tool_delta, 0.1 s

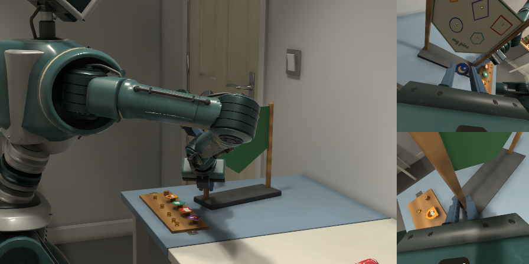R 27 464 1545, 8 67 74, 99 0 -10, 16. L 39 371 1706, 43 45 -78, -77 -27 -58, 32. Base. Camera 522, 0 20 98, 100 -1 0

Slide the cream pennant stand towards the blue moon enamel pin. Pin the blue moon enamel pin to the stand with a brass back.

R512481513505500495484 L517476497496521519468 B500500500
